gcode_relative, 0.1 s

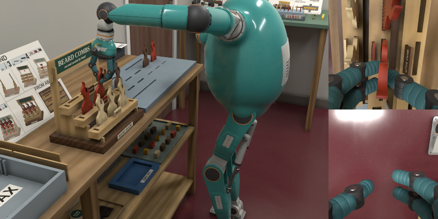R 19 -390 492, 2 -2 -100, 0 100 -2, 21, tips 0 -20 146, 12 18 146, -12 18 146. L 356 618 1065, 14 7 -99, 99 -1 14, 2, tips 0 10 145, 12 -9 146, -12 -9 146. Base. Camera -377 1788 1586, 35 -83 -43, -92 -38 -1

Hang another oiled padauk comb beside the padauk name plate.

T1 G91 G1 X0.0 Y0.0 Z0.0 A0.0 B0.0 C0.0 S21.2
T2 G91 G1 X-1.3 Y-0.6 Z-1.0 A0.0 B-0.5 C0.0 S0.0
